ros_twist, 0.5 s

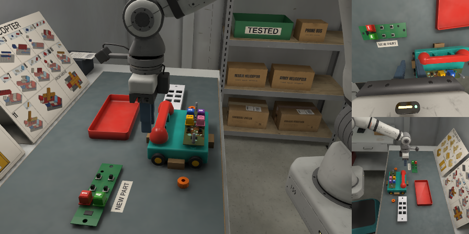R 548 -44 136, 0 1 -100, -19 -98 -1, 26. Camera 547 511 464, -9 -86 -49, -100 10 2

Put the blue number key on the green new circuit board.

twist: {linear: {x: -0.174, y: -0.203, z: -0.004}, angular: {x: 0.00, y: 0.00, z: 0.00}}
gripper: {position: 0.026}
